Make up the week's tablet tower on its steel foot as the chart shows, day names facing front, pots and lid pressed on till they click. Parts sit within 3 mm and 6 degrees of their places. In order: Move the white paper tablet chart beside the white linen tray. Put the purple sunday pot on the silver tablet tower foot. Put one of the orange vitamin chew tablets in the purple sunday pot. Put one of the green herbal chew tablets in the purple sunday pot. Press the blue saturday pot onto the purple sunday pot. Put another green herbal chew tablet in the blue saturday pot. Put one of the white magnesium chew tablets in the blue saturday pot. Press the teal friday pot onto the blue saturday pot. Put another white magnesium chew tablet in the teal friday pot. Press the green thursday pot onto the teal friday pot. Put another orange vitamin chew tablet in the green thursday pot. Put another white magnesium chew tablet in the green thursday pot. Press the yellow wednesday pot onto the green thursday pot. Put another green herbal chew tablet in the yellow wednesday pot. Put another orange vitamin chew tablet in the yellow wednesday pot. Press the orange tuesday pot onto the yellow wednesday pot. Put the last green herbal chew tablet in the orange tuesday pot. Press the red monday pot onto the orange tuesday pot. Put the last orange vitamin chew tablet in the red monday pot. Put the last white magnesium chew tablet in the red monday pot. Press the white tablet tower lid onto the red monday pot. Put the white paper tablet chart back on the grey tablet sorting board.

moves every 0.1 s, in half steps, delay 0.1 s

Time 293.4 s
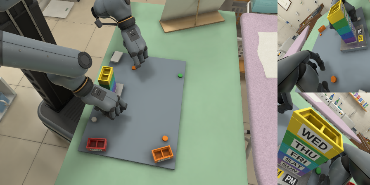C556 R467662342498600493596500472015t517524608i526568609m506544575r487540567e397545321 L488656394508600505453500588015t517476607i526432609m506456575r487459567e468616504

R498520501
R498514501
hold
hold
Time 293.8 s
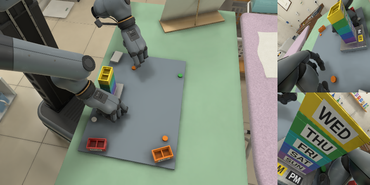C556 R467666342498600491596499472015t517525608i526568609m506544575r487540567e399548322 L488656395508600505453500588015t517476607i526432609m506456575r487459567e468616504

hold
R497494499504500500500
R496476498511500498500i500500501
R500452496512500497500e476456498
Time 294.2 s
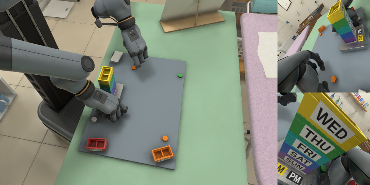C556 R467665342498600494596500472015t517524608i526569609m506544575r487540567e398548321 L488656394508600505453500588015t517476607i526432609m506456575r487459567e468616504

R499438498511500498500
R501444502506500499500
R501462502
R500482500
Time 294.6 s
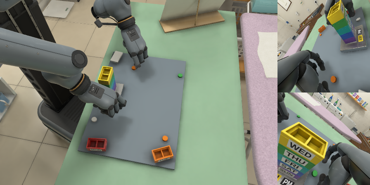C556 R467654342500600500596500471015t517524608i526568609m506544575r487540567e393539321 L488656394508600505453500588015t517476607i526432609m506456575r487459567e468616504

hold
hold
hold
R501516502496500500500
